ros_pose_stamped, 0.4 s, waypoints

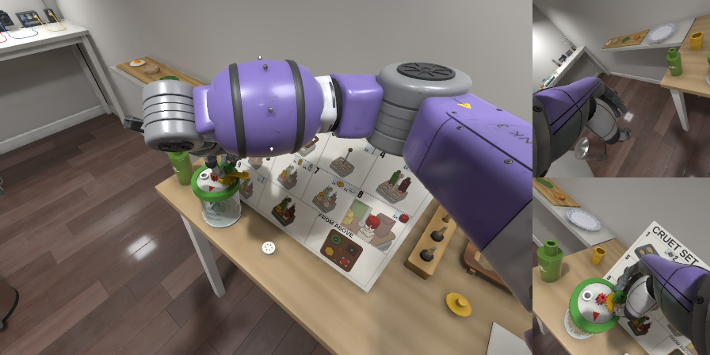R 482 -5 1068, 6 2 -100, 81 -59 4, 22, tips 11 31 123, 25 66 125, 5 70 125, -11 43 55. L 392 333 1153, 0 0 -100, -100 -9 0, 28, tips 15 -25 124, 24 -68 125, 6 -68 125, -10 -41 66. Base. Head -12 46. Camera 105 -17 1418, 68 -14 -72, -21 -98 0
right_pose: {position: {x: 0.4823, y: -0.0051, z: 1.0682}, orientation: {x: 0.890, y: 0.455, z: 0.034, w: 0.005}}
right_gripper: {position: 0.0221}
right_thumb: {thumb_x: 0.0105, thumb_y: 0.0307, thumb_z: 0.1231}
right_index: {index_x: 0.0252, index_y: 0.0659, index_z: 0.1246}
right_middle: {middle_x: 0.0054, middle_y: 0.0697, middle_z: 0.1254}
right_ring: {ring_x: -0.0108, ring_y: 0.0433, ring_z: 0.0554}
left_pose: {position: {x: 0.3921, y: 0.3328, z: 1.1531}, orientation: {x: -0.737, y: 0.676, z: 0.000, w: 0.000}}
left_gripper: {position: 0.0283}
left_thumb: {thumb_x: 0.0150, thumb_y: -0.0251, thumb_z: 0.1241}
left_index: {index_x: 0.0241, index_y: -0.0684, index_z: 0.1255}
left_middle: {middle_x: 0.0063, middle_y: -0.0684, middle_z: 0.1255}
left_ring: {ring_x: -0.0100, ring_y: -0.0405, ring_z: 0.0660}
base: {forward: 0.0000, left: 0.0000, turn_left: 0.000}
head: {pan: -0.209, tilt: 0.802}

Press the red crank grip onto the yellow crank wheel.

right_pose: {position: {x: 0.4823, y: -0.0051, z: 1.0932}, orientation: {x: 0.890, y: 0.455, z: 0.033, w: 0.008}}
right_gripper: {position: 0.0369}
right_thumb: {thumb_x: 0.0138, thumb_y: 0.0215, thumb_z: 0.1241}
right_index: {index_x: 0.0242, index_y: 0.0733, index_z: 0.1256}
right_middle: {middle_x: 0.0064, middle_y: 0.0738, middle_z: 0.1254}
right_ring: {ring_x: -0.0098, ring_y: 0.0405, ring_z: 0.0627}
left_pose: {position: {x: 0.3918, y: 0.3331, z: 1.1531}, orientation: {x: -0.737, y: 0.676, z: 0.000, w: 0.001}}
left_gripper: {position: 0.0285}
left_thumb: {thumb_x: 0.0150, thumb_y: -0.0252, thumb_z: 0.1242}
left_index: {index_x: 0.0249, index_y: -0.0684, index_z: 0.1254}
left_ring: {ring_x: -0.0100, ring_y: -0.0406, ring_z: 0.0661}
base: {forward: 0.0000, left: -0.0001, turn_left: 0.000}
